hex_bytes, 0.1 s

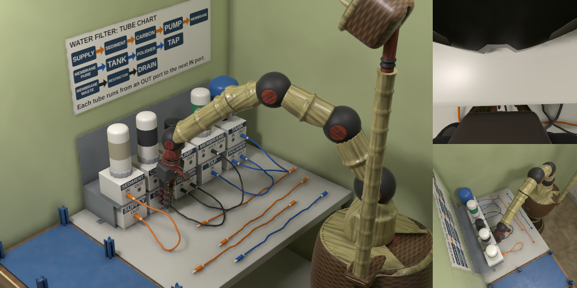R -179 1367 1956, -12 99 12, 69 0 73, 12. Camera 1418, 0 50 87, 100 0 0

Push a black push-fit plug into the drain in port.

7FE8027FD7ED7EE7FECA8
